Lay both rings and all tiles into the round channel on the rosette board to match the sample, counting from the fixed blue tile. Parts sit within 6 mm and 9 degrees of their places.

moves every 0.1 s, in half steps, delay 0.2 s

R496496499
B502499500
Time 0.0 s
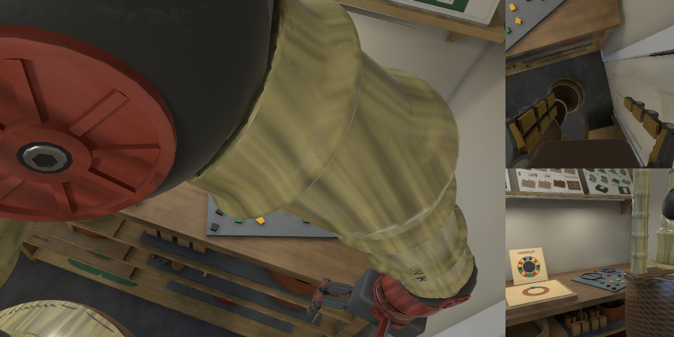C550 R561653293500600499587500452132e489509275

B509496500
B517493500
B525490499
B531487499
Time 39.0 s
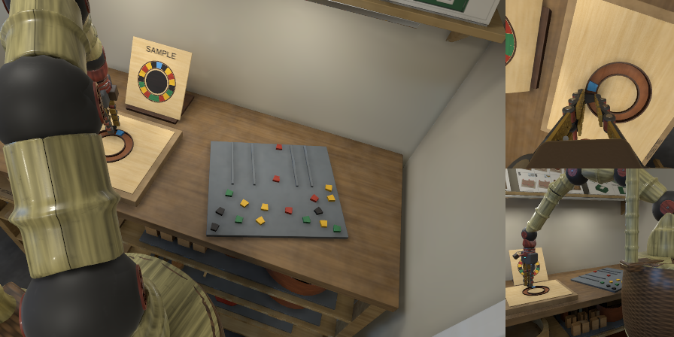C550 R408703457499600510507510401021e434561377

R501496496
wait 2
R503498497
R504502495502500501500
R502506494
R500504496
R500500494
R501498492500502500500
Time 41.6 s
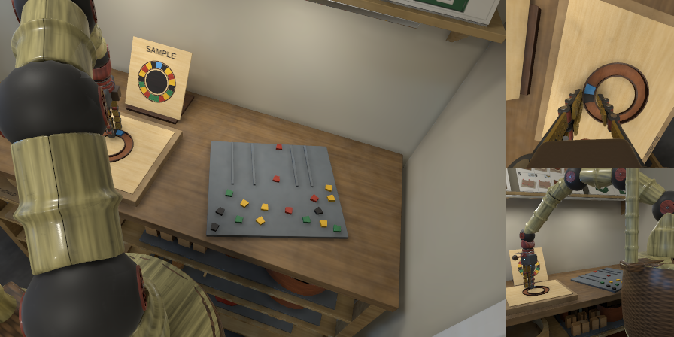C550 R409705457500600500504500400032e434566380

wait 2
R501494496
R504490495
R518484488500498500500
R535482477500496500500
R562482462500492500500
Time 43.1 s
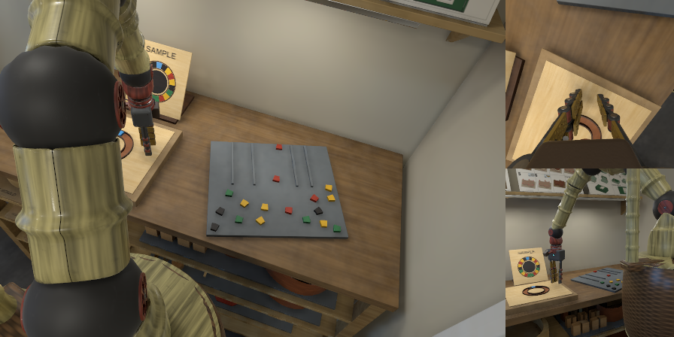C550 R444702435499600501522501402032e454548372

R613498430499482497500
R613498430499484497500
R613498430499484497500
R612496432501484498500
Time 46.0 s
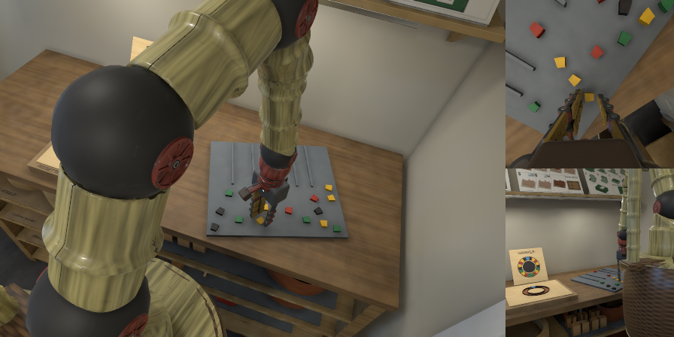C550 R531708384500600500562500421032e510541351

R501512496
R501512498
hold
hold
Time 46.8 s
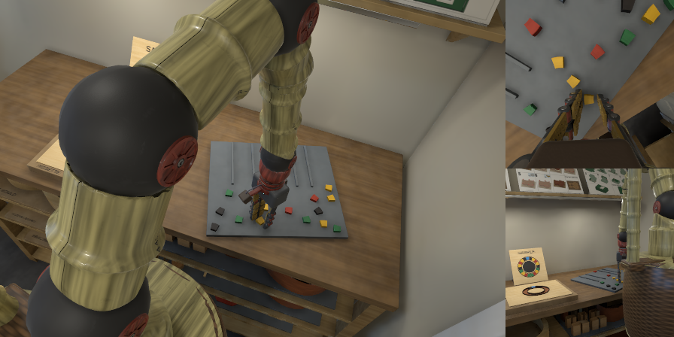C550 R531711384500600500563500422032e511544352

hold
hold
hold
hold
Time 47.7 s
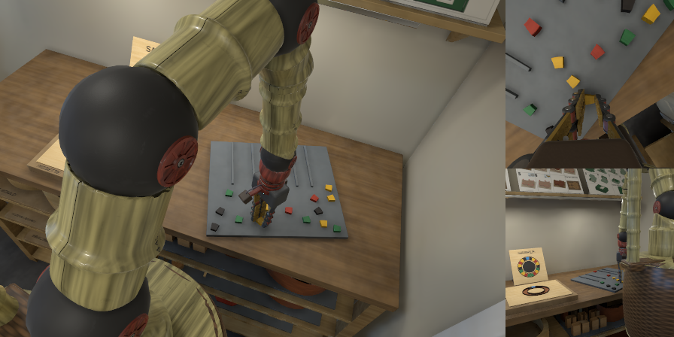C550 R531711384500600500563500422021e511544352

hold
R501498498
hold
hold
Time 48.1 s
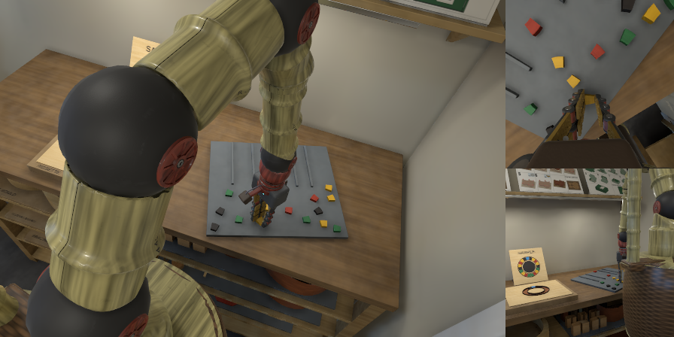C550 R531711384500600500563500422021e511544352

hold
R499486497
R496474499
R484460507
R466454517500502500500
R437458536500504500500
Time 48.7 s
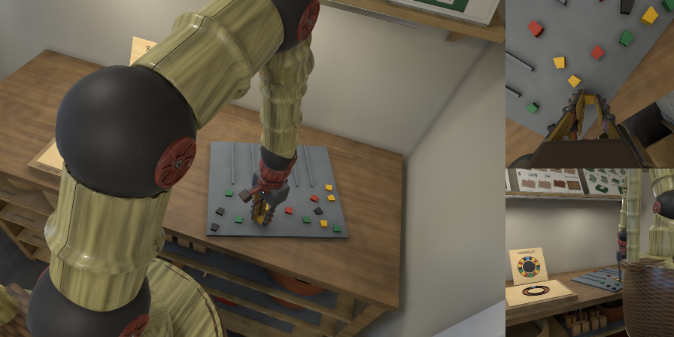C550 R531709384500600501563501422021e510542351

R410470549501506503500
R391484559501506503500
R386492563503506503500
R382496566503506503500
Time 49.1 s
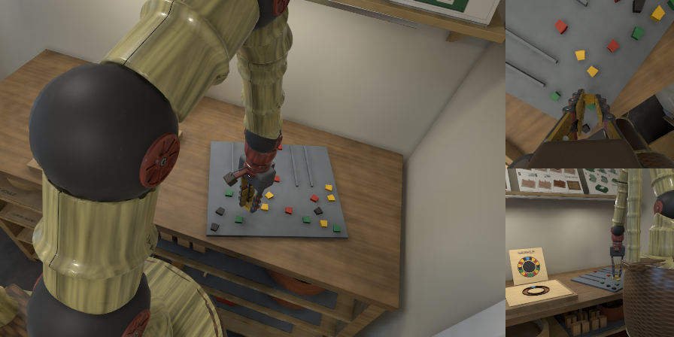C550 R516701392500600501560501420021e496535353

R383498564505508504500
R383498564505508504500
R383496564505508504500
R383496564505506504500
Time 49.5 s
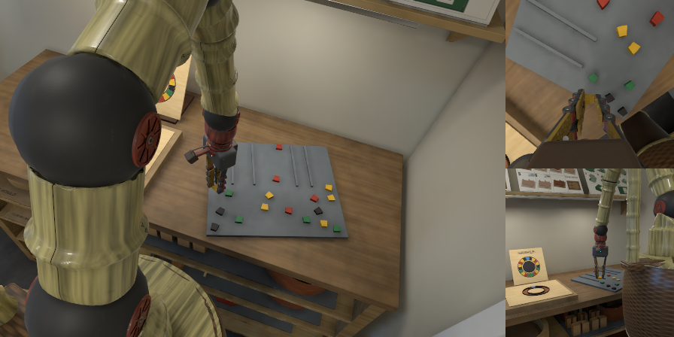C550 R494700405500600502556502417021e484536359

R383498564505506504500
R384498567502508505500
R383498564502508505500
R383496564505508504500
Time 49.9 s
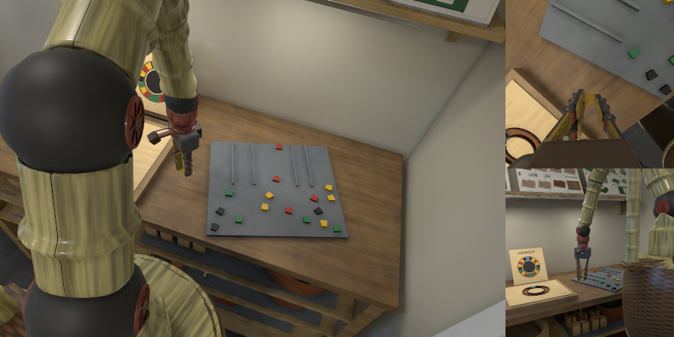C550 R467700420499600505552505414021e465540366

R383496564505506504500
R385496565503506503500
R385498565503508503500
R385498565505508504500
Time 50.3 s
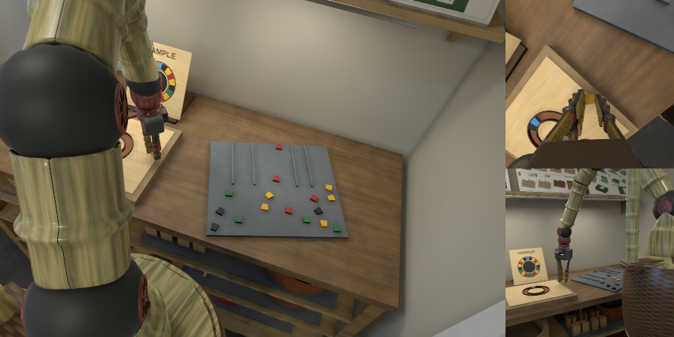C550 R442700435498600507547507412021e451546370

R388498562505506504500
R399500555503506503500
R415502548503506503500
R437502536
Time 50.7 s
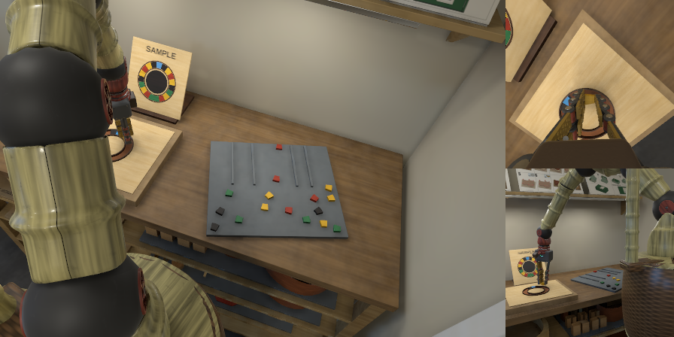C550 R417701448497600508542509410021e439554374

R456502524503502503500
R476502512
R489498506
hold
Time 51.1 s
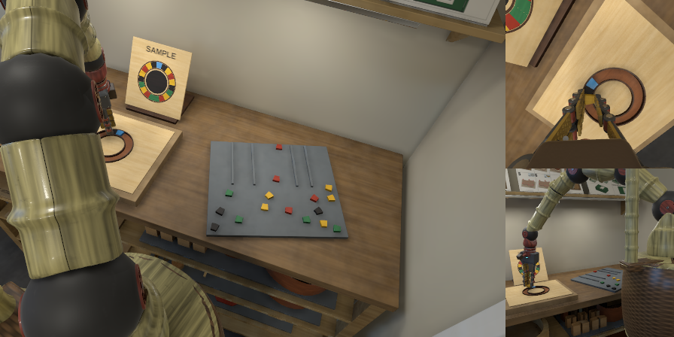C550 R405702455497600509540510409021e434560376

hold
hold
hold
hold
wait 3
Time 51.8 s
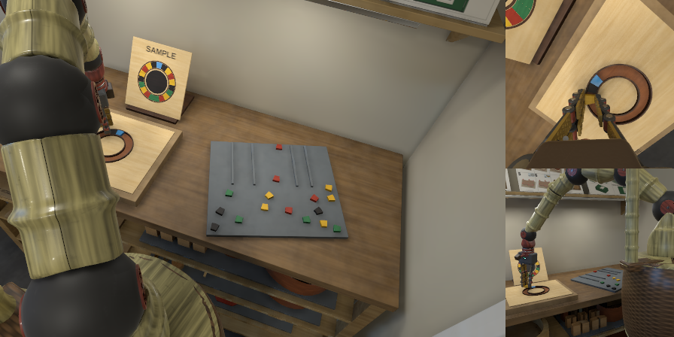C550 R404702456496599510539511409021e433561377

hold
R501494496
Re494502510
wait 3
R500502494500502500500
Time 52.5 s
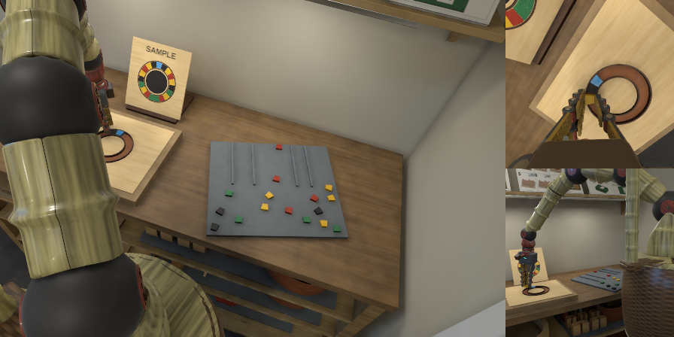C550 R404702456496599510539511409021e433560377

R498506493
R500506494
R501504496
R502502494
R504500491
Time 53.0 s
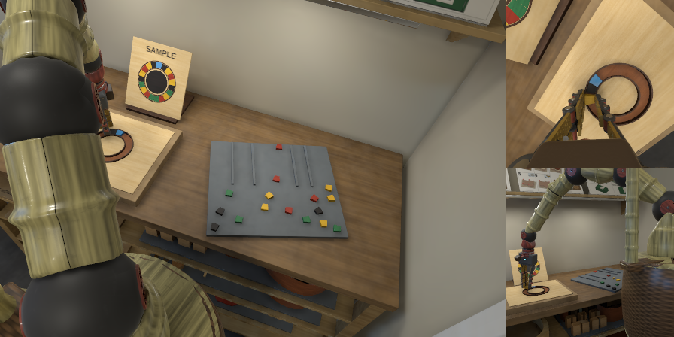C550 R404704456496599510539511408021e433561377

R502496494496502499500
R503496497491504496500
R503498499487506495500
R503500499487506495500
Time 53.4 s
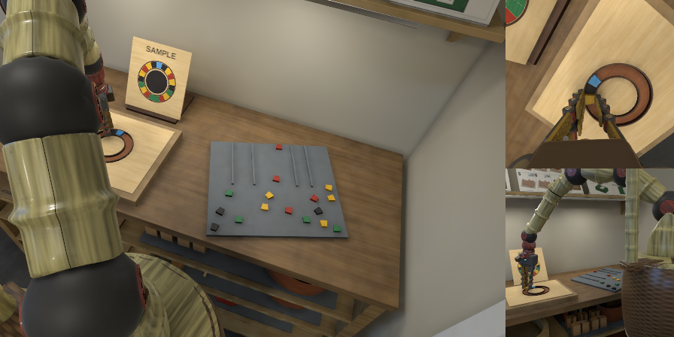C550 R404705455496600509538510408021e433561377

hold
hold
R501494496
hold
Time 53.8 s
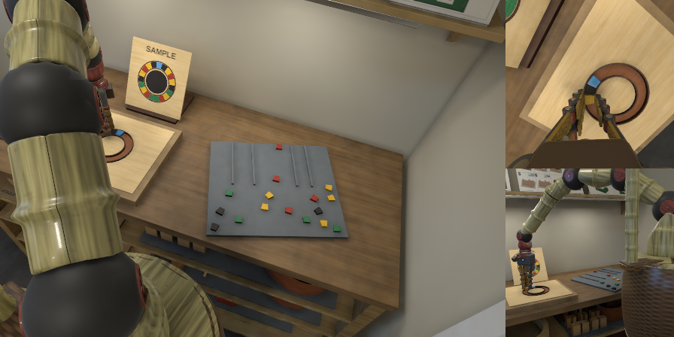C550 R404705456500600500535500406021e432566380

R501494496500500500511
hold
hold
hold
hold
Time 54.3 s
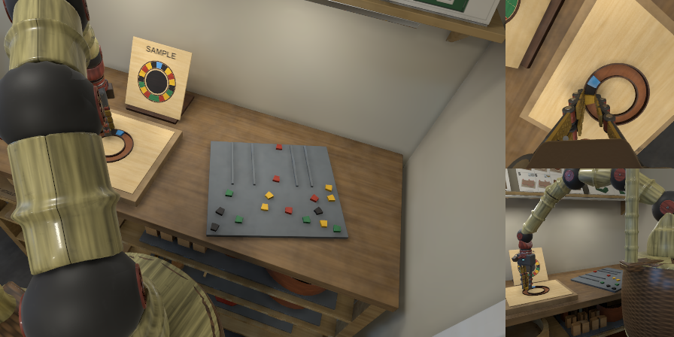C550 R404705456500600501535501406021e432566380

hold
hold
hold
hold
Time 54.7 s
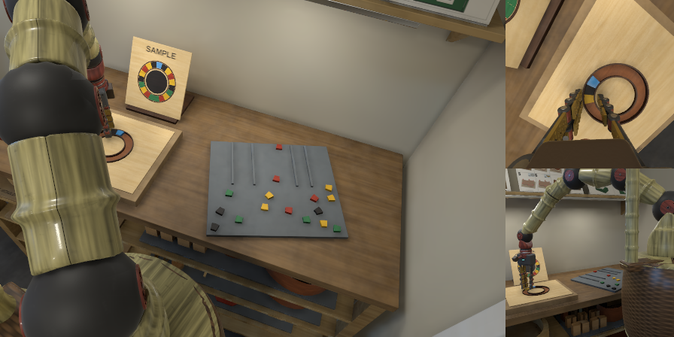C550 R404705456500600501535501406032e432566380

hold
R501492496
R504490495
R518486492500498500500
R540484485500496500500
R573484477500492500500
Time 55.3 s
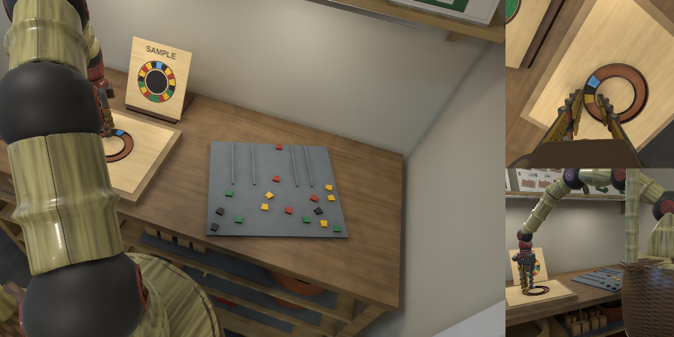C550 R405704456500600501535501406032e433564379

R600486468500490500500
R620490463500490500500
R627494461500488500500
R632498459498488499500
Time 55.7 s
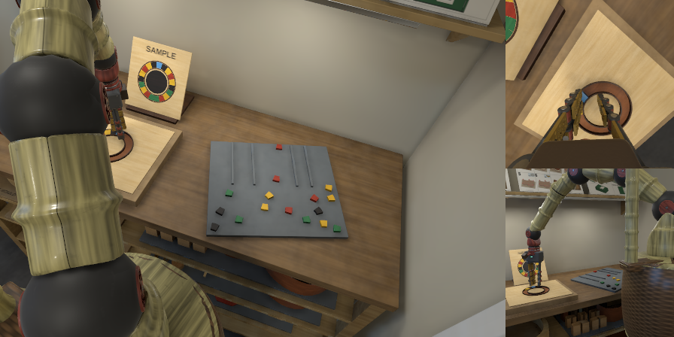C550 R418702452500600501540501408032e440558378

R632498459499488497500
R629496460499488497500
R629496460499488497500
R631496461499488497500
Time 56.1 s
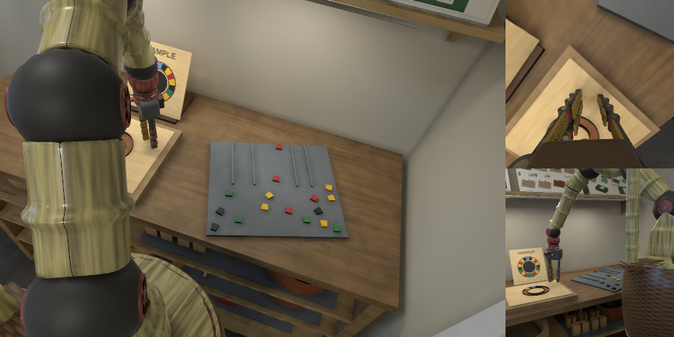C550 R449702443499600501549501413032e459550375

R632496459501488498500
R632496459501486498500
R632496459499486497500
R631498461499488497500
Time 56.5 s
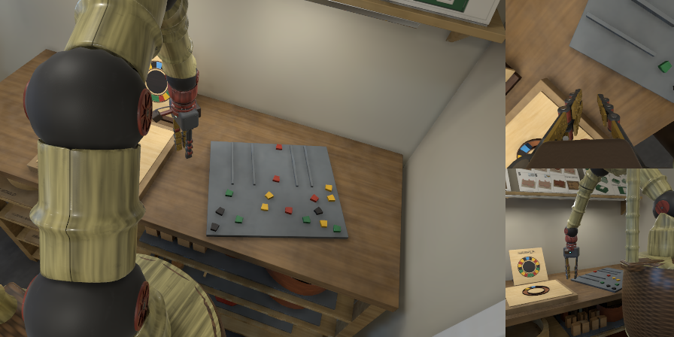C550 R477702435499600501556501417032e475546372

R631496461499488497500
R630496458499488497500
R630496458501488498500
R631496461501488498500
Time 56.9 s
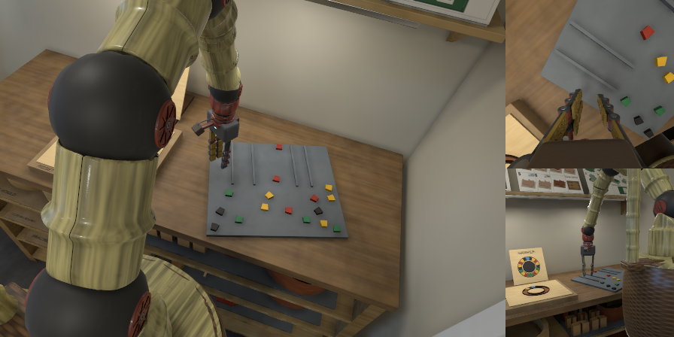C550 R505702427499600500564501423032e492545368

R631496461499488497500
R631498461498488499500
R633498461499488497500
R631500461501488498500
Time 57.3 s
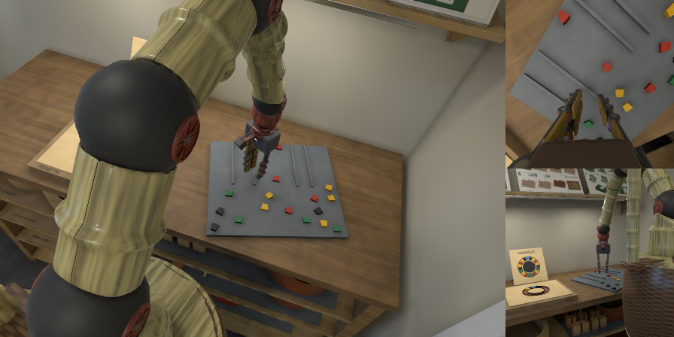C550 R532702419499600500571501429032e508547363

R625504460501488498500
R613510464499488497500
R598514469499490497500
R573516477501494498500
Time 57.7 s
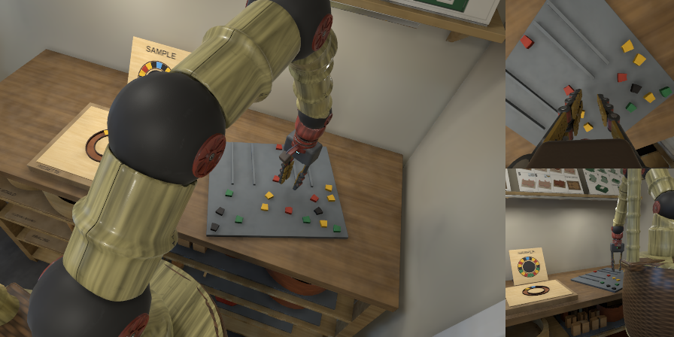C550 R556703413499600501576501435032e519550359

R551516483501496498500
R527512491
R510506495
R501500498
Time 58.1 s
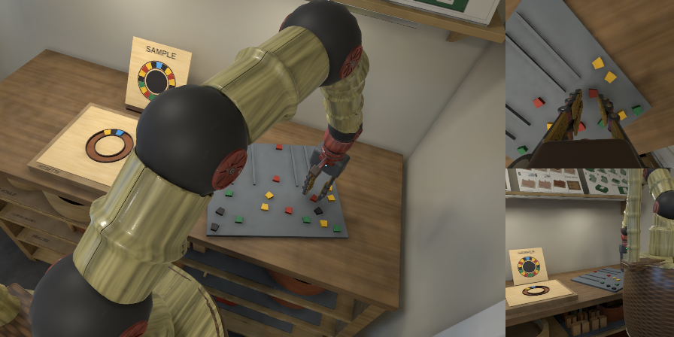C550 R574707408499600500580501440032e530557356

hold
R498498499
hold
hold
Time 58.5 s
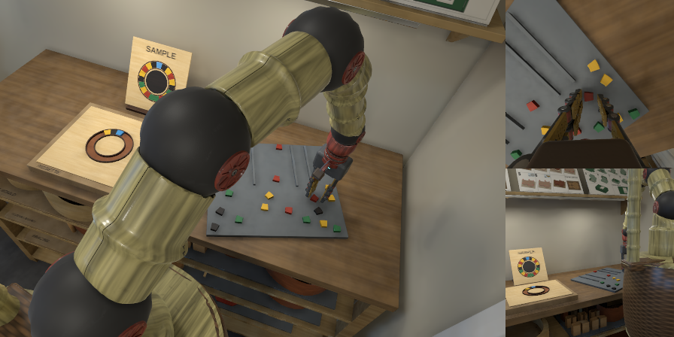C550 R575708407499600500580501440032e530558356

hold
R498496499
R496496500
hold
hold
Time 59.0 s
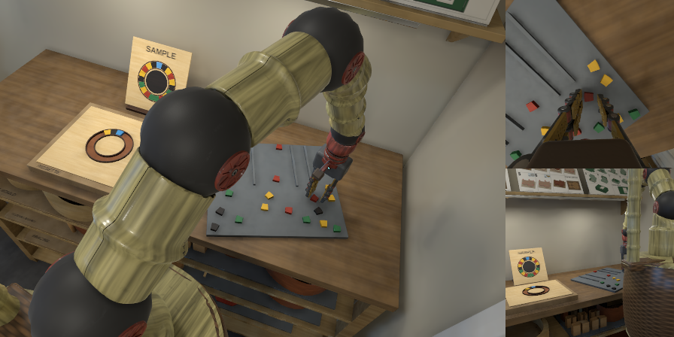C550 R575708408500600500580501440032e530558356

hold
R496502499
R494508498499502497500
R494512498
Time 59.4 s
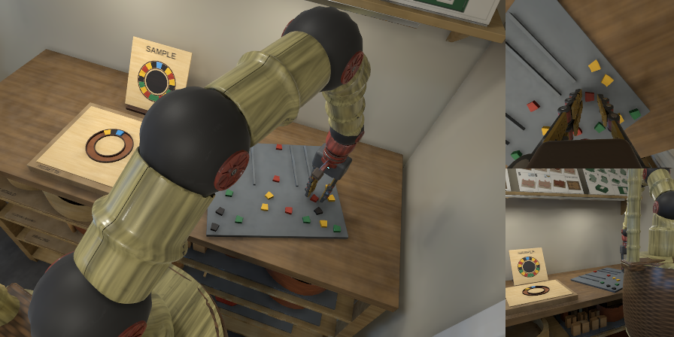C550 R575708408500600500580500440032e530558356

R496512499500502500500
hold
hold
hold
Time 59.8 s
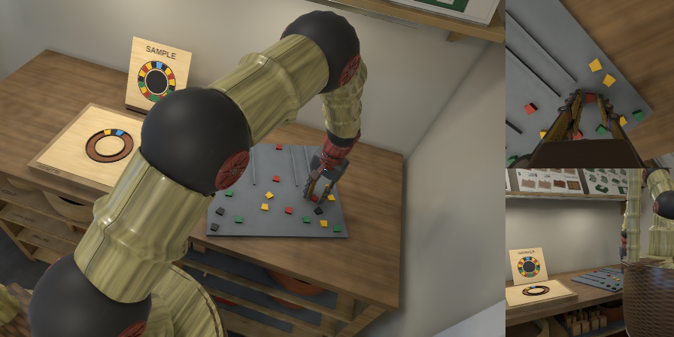C550 R574711408500600500579500439032e530560357

hold
R498496499500500500486
hold
hold
hold
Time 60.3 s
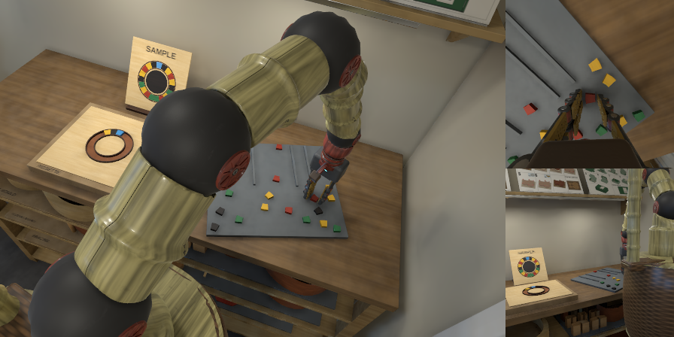C550 R574711408500600500579500439032e530560357

hold
hold
hold
hold
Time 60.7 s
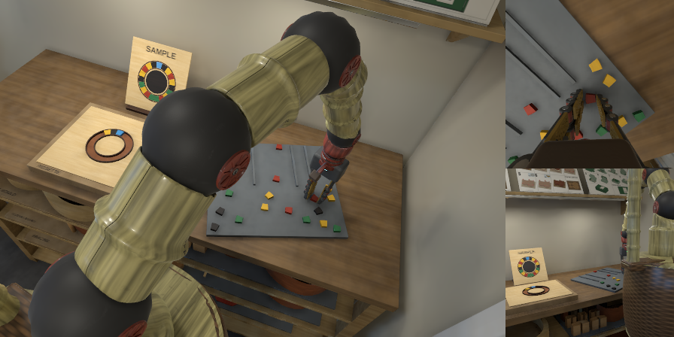C550 R574711408500600500579500439025e530560357

hold
R499498497500500500496
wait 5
R498486499
R494474500
R480458503
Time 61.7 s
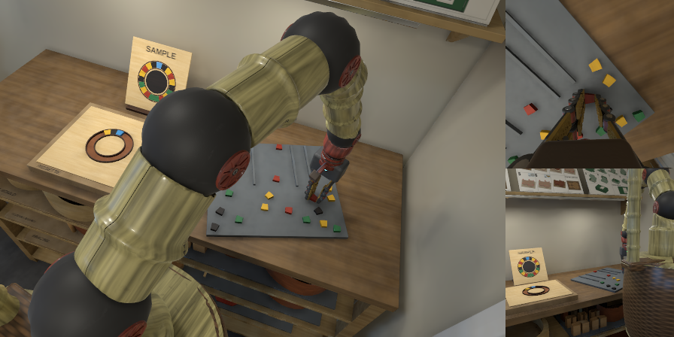C550 R574711408500600500579500439021e530560357

R458454507
R426456519502502501500
R396468526
R376482533501504503500
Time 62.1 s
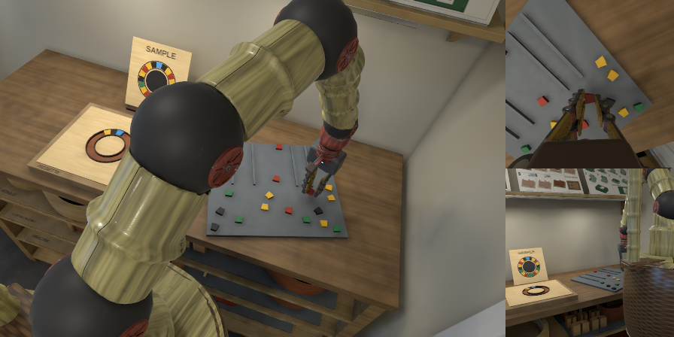C550 R566702410500600501579500438021e524551356

R368492537501504503500
R364498535501504503500
R365498533502504505500
R367496534
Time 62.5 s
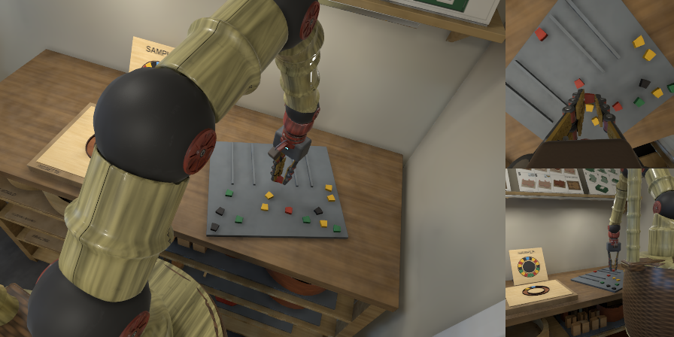C550 R538701417500600501577501436021e509546361

R367496532502504505500
R366498531
R367496534503504503500
R366496536503504503500
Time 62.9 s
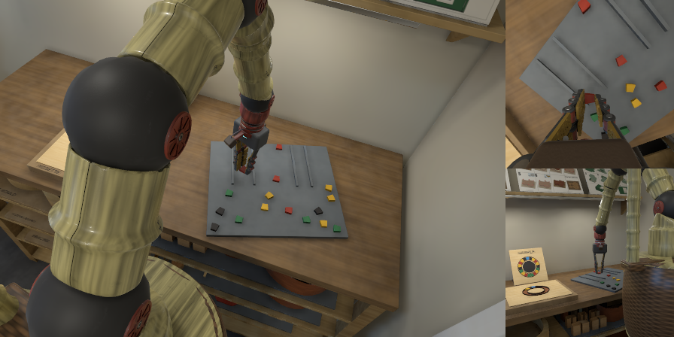C550 R514700423498600502575503434021e497544365

R367496534502504505500
R367498534502504505500
R367498534502504505500
R367496534503504503500
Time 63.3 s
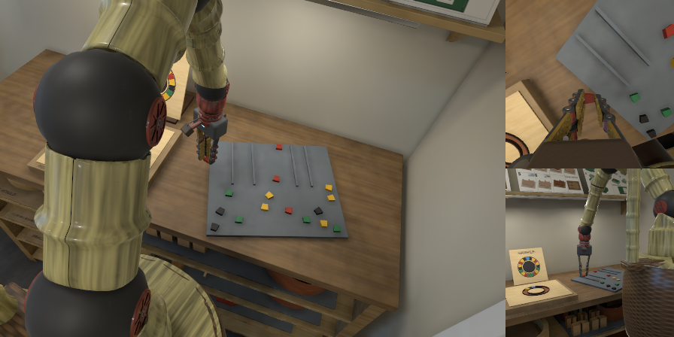C550 R482700432497600503573504432021e477544370

R367496534503504503500
R367496534
R367496534502502505500
R367496534502504505500
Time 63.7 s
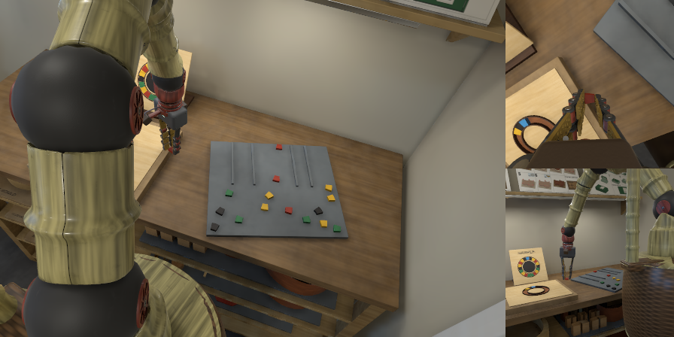C550 R457700438497600505571506430021e464546372

R367496532502504505500
R369496535503504503500
R371498534503504503500
R383502530
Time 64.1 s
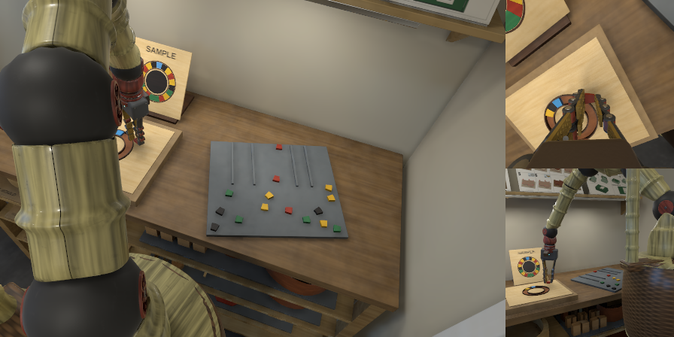C550 R428700446495600506570508429021e449550374

R400500526502502505500
R426500519
R450500513503502503500
R472500506
